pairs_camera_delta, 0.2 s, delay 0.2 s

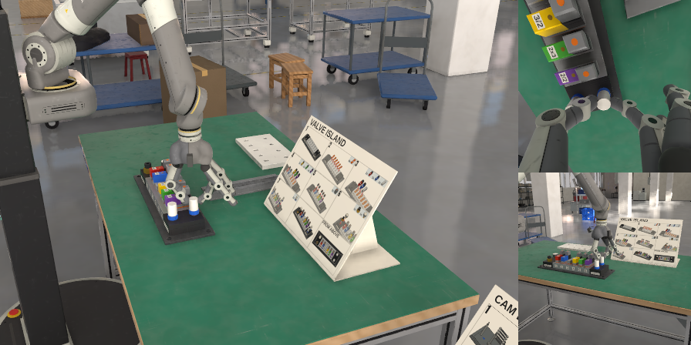R -179 68 1541, 0 90 43, 100 -3 6, 18, tips 0 -23 175, 30 105 171, 0 18 176, -30 107 171. Base. Camera 809, 0 -91 -42

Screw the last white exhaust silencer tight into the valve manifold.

position x=-1 y=+0 z=+0 rotation rx=+0.0 ry=+42.1 rz=+20.0 grip=-14 thumb thumb_x=+0 thumb_y=+7 thumb_z=-2 index index_x=+0 index_y=-6 index_z=+3 middle middle_x=+0 middle_y=-11 middle_z=-4 ring ring_x=+0 ring_y=+2 ring_z=-2 | base forward=+0 left=+0 turn_left=+0.0
